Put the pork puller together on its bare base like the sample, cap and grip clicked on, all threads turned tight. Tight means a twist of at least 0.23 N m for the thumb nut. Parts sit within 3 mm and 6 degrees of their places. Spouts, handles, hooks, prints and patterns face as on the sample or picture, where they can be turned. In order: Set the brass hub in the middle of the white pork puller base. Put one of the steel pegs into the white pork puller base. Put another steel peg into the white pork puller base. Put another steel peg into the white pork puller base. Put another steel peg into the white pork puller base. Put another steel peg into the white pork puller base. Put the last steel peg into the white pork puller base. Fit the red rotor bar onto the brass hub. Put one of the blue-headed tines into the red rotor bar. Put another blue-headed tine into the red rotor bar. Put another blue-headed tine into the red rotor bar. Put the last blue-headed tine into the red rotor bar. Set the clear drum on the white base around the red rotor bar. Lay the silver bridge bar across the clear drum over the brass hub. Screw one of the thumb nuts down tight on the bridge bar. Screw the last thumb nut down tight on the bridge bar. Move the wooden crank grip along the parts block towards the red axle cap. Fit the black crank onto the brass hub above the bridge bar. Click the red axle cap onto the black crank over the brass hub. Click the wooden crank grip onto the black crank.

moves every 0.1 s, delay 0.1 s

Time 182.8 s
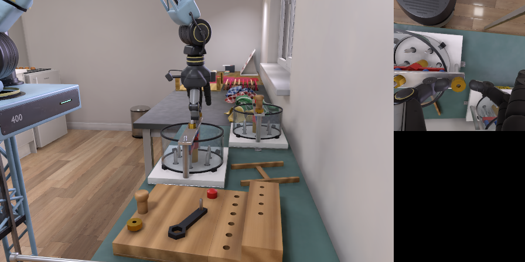C517 R501568512500600507495493600039t500467658i530625657m500530660r470625657e438411466

R499500499500451500500
R499500500501450500500
R501500499501450500500
R500501499500450500500t500504500m500496500
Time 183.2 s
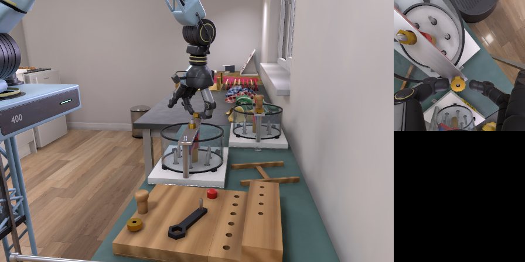C517 R501568511495600505428493569039t500467658i530625657m500530660r470625657e444414456

R499500500500449500500t500508500m500493500
R500500500500454500500t500511500m500490500e510508488
R501500499500463500500t500500499m500498499
R500500501500481500500t500503497i500497502m500492495r500495504
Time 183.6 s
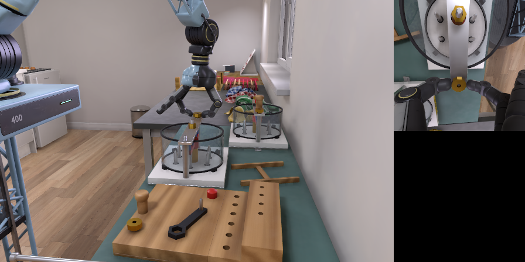C517 R501568511493600501400493507026t500474658i530625657m500523660r470625657e449418450

R499500501500505500500t500509494i500494505m500482489r500493506
R499500500500525500500t500515492i500492507m500475485r500493506
R499499500500538500500t500512494i500492506m500480489r500492506
R500499500500545500500t500514493i500492506m500479488r500492506
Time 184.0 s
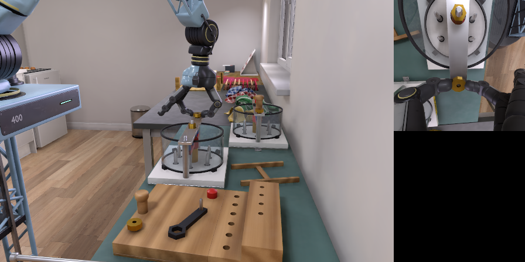C517 R500569511494600503407493535023t500474656i530618663m500520658r470617663e447416453

R500499500500546500500i500492506r500492506
R500499500500541500500t500518492i500492505m500474486r500492505
R500499500500533500500i500492505r500492505
R500499500500521500500i500493504r500492505
